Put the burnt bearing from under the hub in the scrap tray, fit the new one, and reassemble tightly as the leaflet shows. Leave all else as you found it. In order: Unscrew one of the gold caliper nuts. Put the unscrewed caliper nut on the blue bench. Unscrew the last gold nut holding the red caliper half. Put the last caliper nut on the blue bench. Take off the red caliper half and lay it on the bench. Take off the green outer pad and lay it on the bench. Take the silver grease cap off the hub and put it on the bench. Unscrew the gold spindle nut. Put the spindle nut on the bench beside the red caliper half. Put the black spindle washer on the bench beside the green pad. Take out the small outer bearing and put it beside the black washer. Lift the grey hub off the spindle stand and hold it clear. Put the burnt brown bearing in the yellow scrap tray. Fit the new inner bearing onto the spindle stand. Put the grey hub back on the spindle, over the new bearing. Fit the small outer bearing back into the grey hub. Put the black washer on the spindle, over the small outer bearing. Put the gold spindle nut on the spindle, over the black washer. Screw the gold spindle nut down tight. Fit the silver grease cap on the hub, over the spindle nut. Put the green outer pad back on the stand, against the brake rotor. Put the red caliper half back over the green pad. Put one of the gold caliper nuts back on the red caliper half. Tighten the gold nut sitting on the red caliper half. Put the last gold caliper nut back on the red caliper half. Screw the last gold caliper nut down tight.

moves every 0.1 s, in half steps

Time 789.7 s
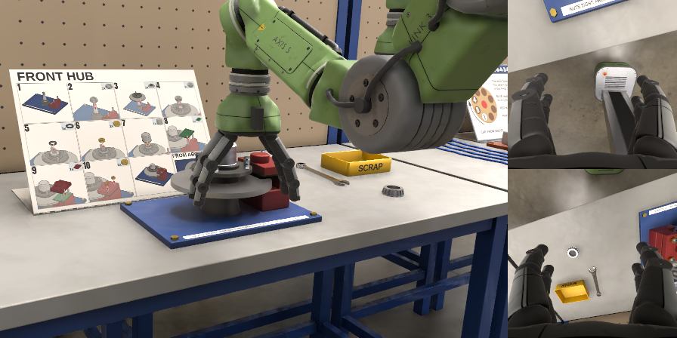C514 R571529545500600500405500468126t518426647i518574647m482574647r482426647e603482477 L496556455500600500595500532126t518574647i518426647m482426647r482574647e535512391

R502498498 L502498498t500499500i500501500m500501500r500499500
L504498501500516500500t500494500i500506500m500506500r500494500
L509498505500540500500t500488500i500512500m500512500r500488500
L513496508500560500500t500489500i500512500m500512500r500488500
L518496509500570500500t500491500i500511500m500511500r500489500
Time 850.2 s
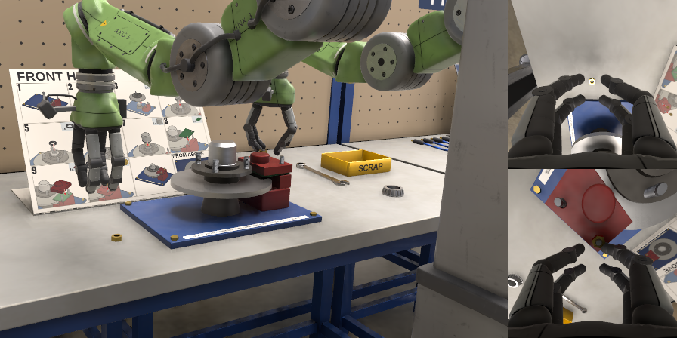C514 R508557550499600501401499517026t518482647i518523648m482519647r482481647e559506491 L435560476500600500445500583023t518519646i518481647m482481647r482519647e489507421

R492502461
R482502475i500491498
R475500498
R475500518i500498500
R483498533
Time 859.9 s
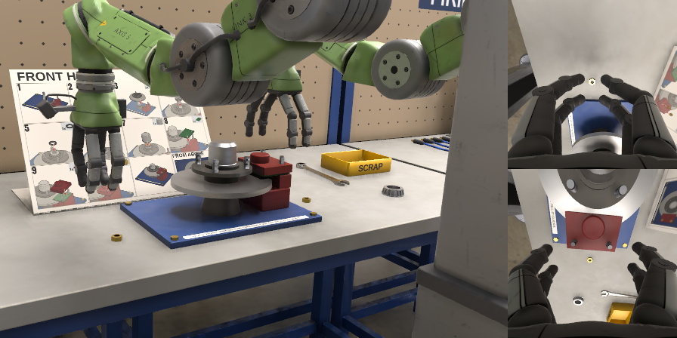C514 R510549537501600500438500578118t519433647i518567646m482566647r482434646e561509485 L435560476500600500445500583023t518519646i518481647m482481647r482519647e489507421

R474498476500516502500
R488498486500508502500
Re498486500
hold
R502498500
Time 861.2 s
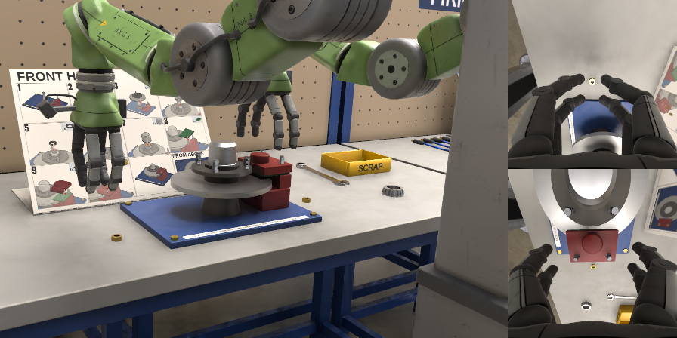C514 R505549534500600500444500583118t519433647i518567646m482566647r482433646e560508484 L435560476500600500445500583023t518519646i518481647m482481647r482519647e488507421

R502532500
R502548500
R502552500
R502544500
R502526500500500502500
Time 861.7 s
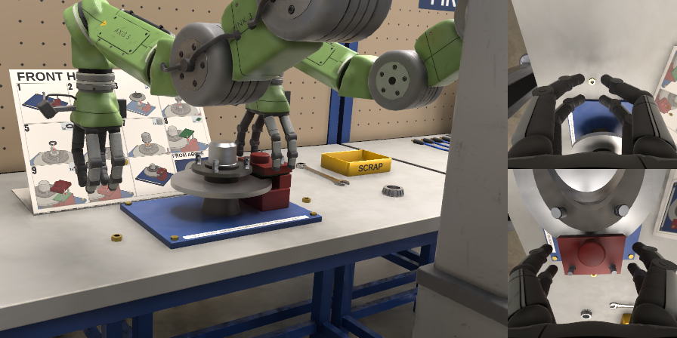C514 R505560534501600500445500583118t519433647i518567646m482566647r482433646e561513483 L435560476500600500445500583023t518519646i518481647m482481647r482519647e488507421

R504512497
hold
hold
R502498500
Rt500504500i500497500m500499499r500504500
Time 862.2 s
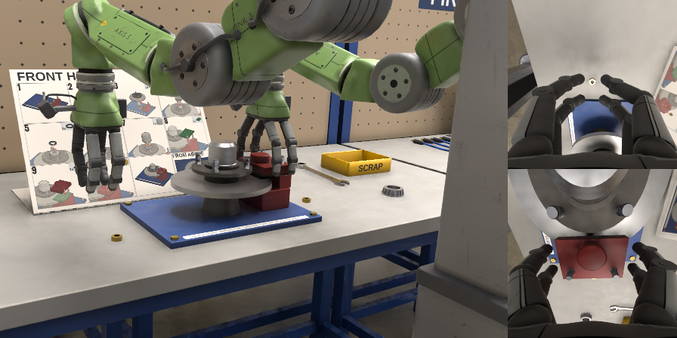C514 R505562534500600500445500583118t519433647i518567646m482566647r482433646e561514483 L435560476500600500445500583023t518519646i518481647m482481647r482519647e489507421

Rt500509500i500491500m500493499r500509500
Rt500512500i500487500m500489500r500513500
Rt500509500i500489500m500489500r500505500
Rt500506500i500494500m500495500r500506500
Rt500494500i500498500m500499500r500503500
Rt500503502i500484501m500486501r500517501
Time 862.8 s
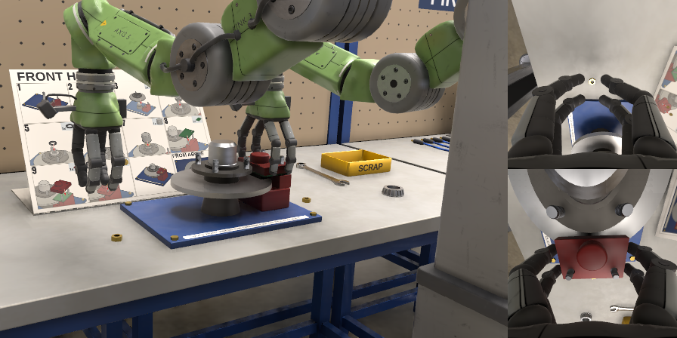C514 R505562534500600500445500583098t519443647i518557646m482557646r482443646e561514483 L435560476500600500445500583023t518519646i518481647m482481647r482519647e488507421

Rt500515502i500470500m500471500r500530500
Rt500524501i500460497m500461497r500540497
Ri500462496r500541496
hold
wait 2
R502484498
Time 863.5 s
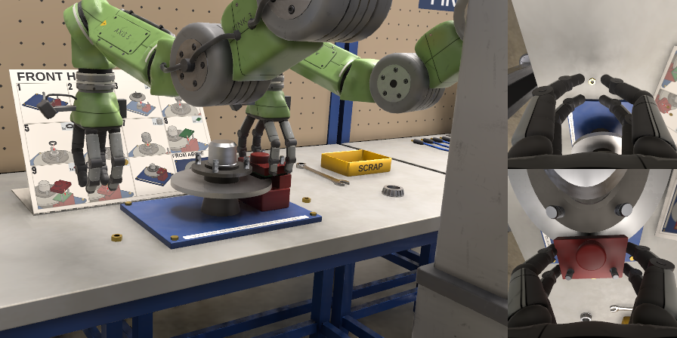C514 R505562534500600500445500583094t519443648i518553647m482554647r482444646e561514483 L435560476500600500445500583023t518519646i518481647m482481647r482519647e489507421

R502464498
R502438500
R502422500
R504422501
R513438506
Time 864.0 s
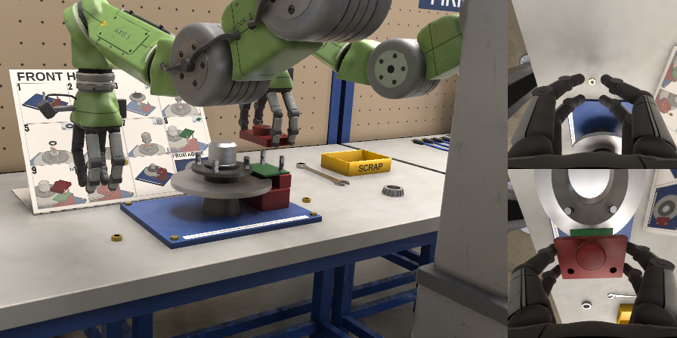C514 R506546535499600500445500583094t519443648i518553647m482554647r482444646e560508484 L435560476500600500445500583023t518519646i518481647m482481647r482519647e489507421

R533468517
R553494530
R576512545
R592518554
R598522555
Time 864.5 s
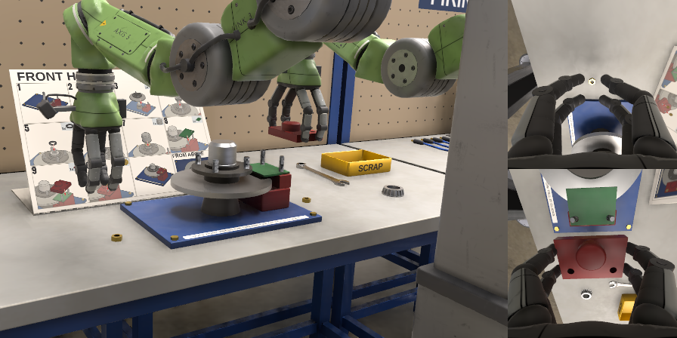C514 R523547546499600500445500583094t519443648i518553647m482554647r482444646e566508486 L435560476500600500445500583023t518519646i518481647m482481647r482519647e488507421

R598524555
R593536550
R582548548
R564568536
R544580523
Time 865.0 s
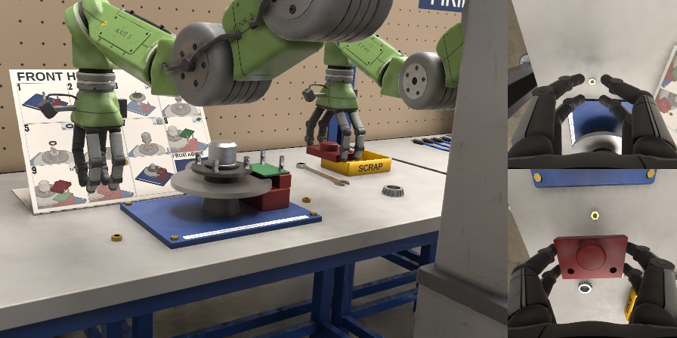C514 R544561558500600499445501583094t519443648i518553647m482554647r482444646e575513489 L435560476500600500445500583023t518519646i518481647m482481647r482519647e489507421

R522578511
R507564503
R502544498
R499526496
R499510496
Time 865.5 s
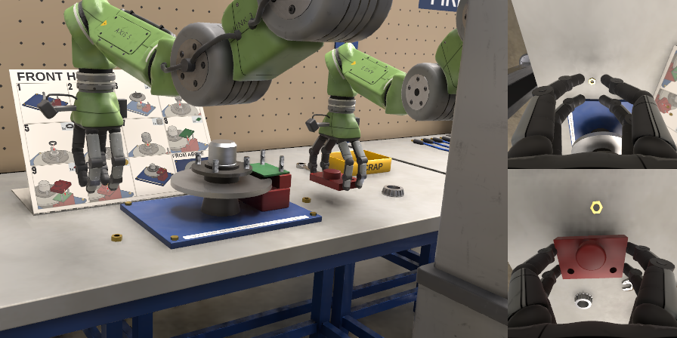C514 R546575559500600499445500584094t519443648i518553647m482554647r482444646e576518488 L435560476500600500445500583023t518519646i518481647m482481647r482519647e489507421

hold
hold
Re497482505
Re497482505
hold
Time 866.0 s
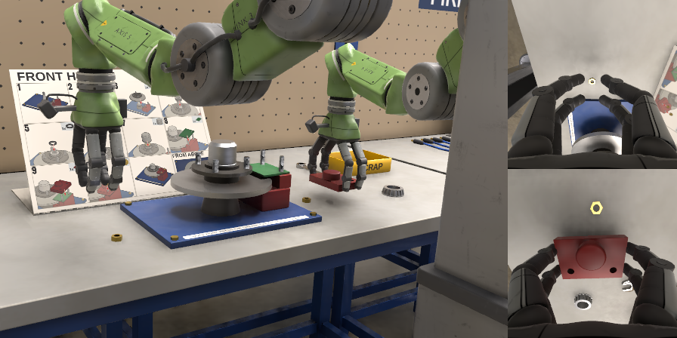C514 R546575559500600500445500583094t519443648i518553647m482554647r482444646e576517488 L435560476500600500445500583023t518519646i518481647m482481647r482519647e489507421

R500498498
R500506498500502500500
R498518498
R500528498
R500532500
